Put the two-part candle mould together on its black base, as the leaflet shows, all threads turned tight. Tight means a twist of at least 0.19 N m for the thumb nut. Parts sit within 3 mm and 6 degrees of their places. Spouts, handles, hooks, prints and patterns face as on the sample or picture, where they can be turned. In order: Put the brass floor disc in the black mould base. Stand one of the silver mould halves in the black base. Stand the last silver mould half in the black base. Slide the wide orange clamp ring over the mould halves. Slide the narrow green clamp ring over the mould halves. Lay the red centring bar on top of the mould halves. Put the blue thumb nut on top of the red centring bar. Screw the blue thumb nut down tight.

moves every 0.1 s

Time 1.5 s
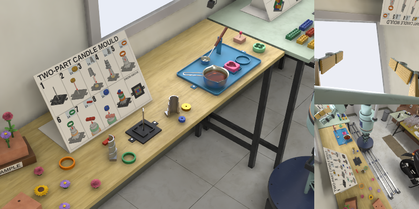C539 R506703678411521540456475414176e619573643

hold
B500500504
B500500513
B500500526
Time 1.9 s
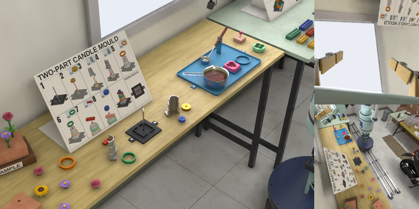C539 R505703673410521537458475413176e619573642

B500500539
B500500551
B500500561
B500500568
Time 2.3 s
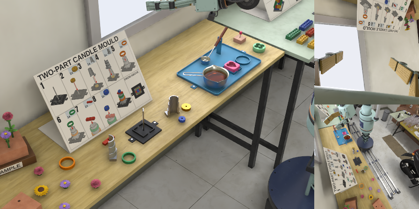C539 R502703646406521526470475408176e619573629

B500500573
B500500576
B500500577
B500500576
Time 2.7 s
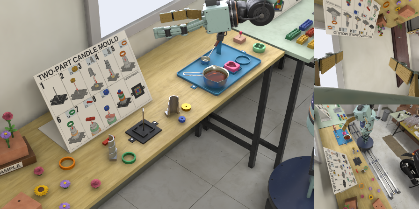C539 R505703596402521502493475403176e622573611

B500500571
B500500565
B500500556
B500500546
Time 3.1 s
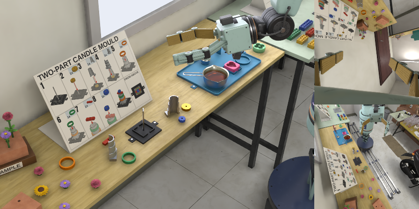C539 R516703560404521484511475404176e629573596

B500500533
B500500520
B500500508
hold
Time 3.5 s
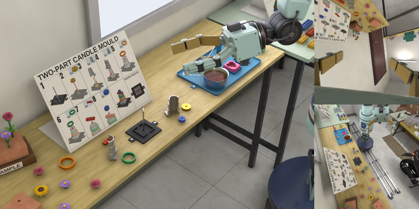C539 R520703551405521479516475404176e631573591

hold
hold
hold
R500501500
R500504500e500504500
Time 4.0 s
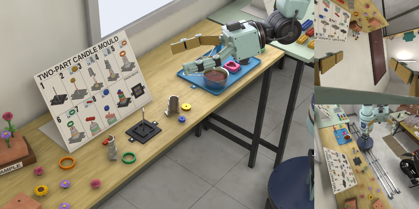C539 R520703551405521478517475405176e631573592

R500510500e501510500
R500517500e501517500
R500523500e498522498
R500527500e494526495
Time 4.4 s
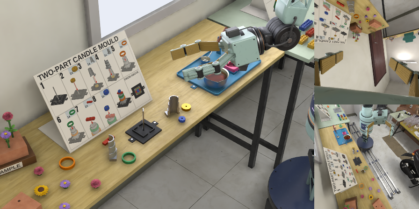C539 R520710551405521478517475405176e631580591

R500525500e496524497
R500521500e500521499
R500519500e502520500
R500520500e502520501
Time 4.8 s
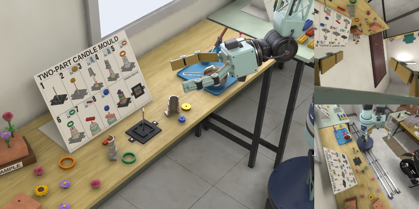C539 R520720551405521478517475405176e629589590

R500522500e500521500
R500521500e501521500
R499520500e501521500
R500519500e502520501
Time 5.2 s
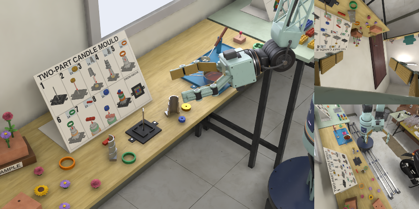C539 R520729551405521478517475405176e629599590

R500520500e501520500
R500520500e501520500
R500516500e505517503
R501509500e507511504
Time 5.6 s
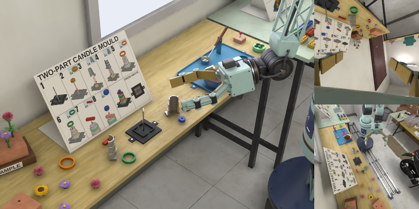C539 R520737551405521478517475405176e630607591

hold
hold
hold
hold
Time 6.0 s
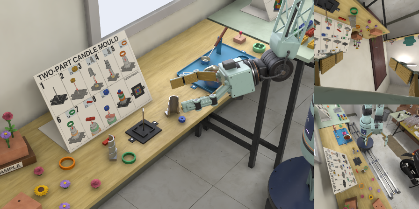C539 R520737551405521478517475405176e631608592

hold
R496502510496504497460
R493503520492508495460
R492503527490510493460
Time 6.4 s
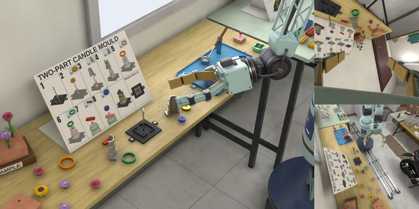C539 R518738557404524483508467406159e632607593

R492503529489511491460
R492502532488513491460
R493503532488513491460
R495504532488513491460
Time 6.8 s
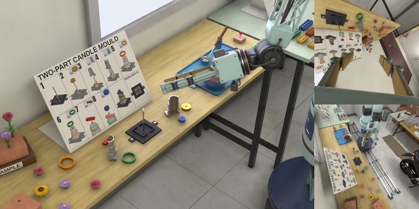C539 R514740570406534494487451414101e635604600

R497503533488513490460
R498503532489512490465
R499502533489512491500
R501503532488513491500
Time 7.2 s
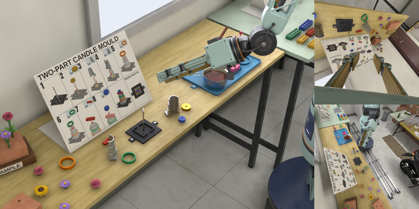C539 R513741584411546503466440428059e640600608

R502503531488513491500
R505503532489513490500
R507504532489513490500
R509503532488513491500
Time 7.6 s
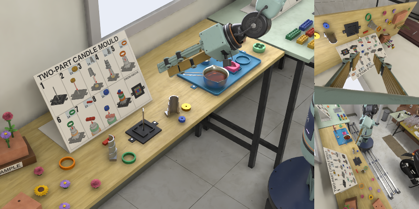C539 R515742598420559509446435447059e646597615

R510503531488512491500
R514503530489512491500
R516504528489513491500
R516507527489513491500
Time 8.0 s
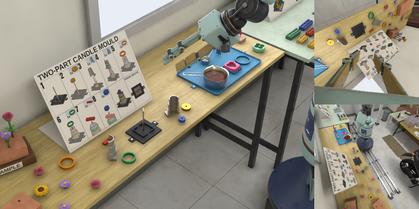C539 R521744610430571511430435471059e653594623

R515510527489512491500
R513514523489511491500
R512517519490511491500
R510519516491510492500
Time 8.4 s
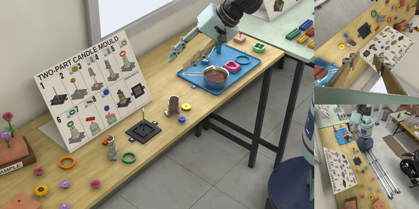C539 R526749620441580509419442493059e654594627

R508519513492509493500
R507519511493509494500
R506518509493508494500
R506517507493507495500
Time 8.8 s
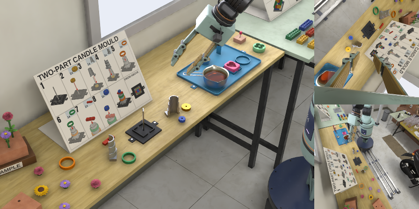C539 R529757624449586506415449509059e650595629

R505517506493507495500
R504517505494507495500
R503517505494507495500
R504518504494507494500
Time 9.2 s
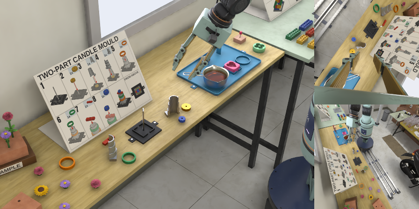C539 R531764626456590502413456522059e644597631

R503518505493507494500
R503518504493507495500
R503520503492507495500
R503521503492508494500
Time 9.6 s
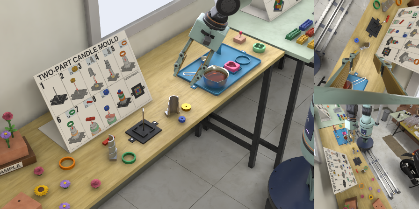C539 R532772628463593497413466536059e636599633

R502523504491509493500
R502527503490510493500
R502530503488511492500
R502531501487512492500
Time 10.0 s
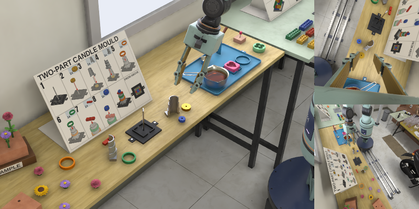C539 R533782629471595489416481551059e624605637

R501531501488511492500
R501531501489510493500
R500530501491509494500
R501524501495505497500
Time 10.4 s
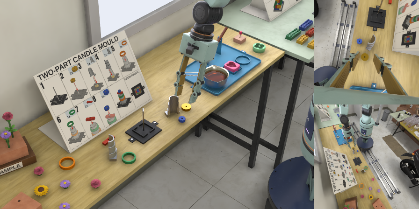C539 R533797630480595477424500566059e609613643

R501516500
R501508500500500500500
hold
hold
hold
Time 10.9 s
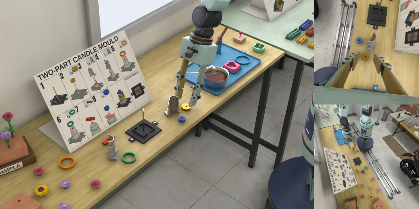C539 R533800630480595476425500566059e605615644

hold
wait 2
R500506496500500500495
R499513493
R499515494
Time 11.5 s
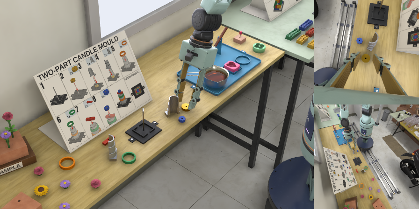C539 R533804628480595477425500566054e602617644

R500511498
R500505500
R500502500
hold
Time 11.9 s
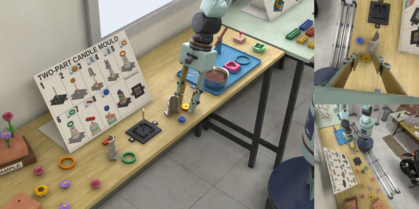C539 R533806628480595477425500566054e600619643

hold
R500500500500500500476
hold
hold
hold
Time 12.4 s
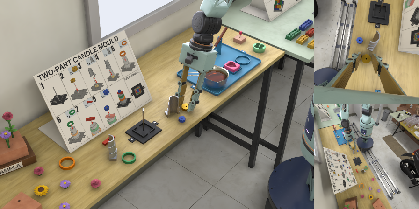C539 R533806628480595477425500566039e600619643

hold
hold
hold
R500500500500500500492
R500498500
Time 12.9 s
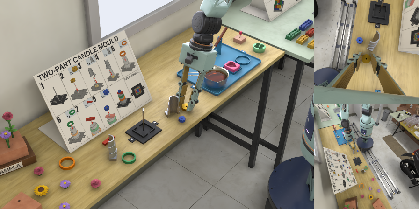C539 R533806628480595477425500566037e600619643

R500489500
R499477500
R498463498
R496453496
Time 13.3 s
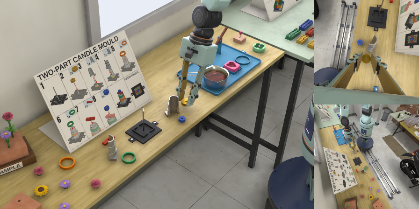C539 R533797627480595477425500566037e607614643

R493447493
R488448490
R481453485
R475459480
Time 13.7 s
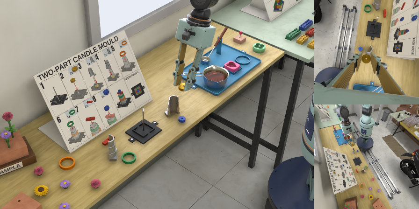C539 R529778624480595477425500566037e622605639

R468470473
R462480469
R458492465
R458500464
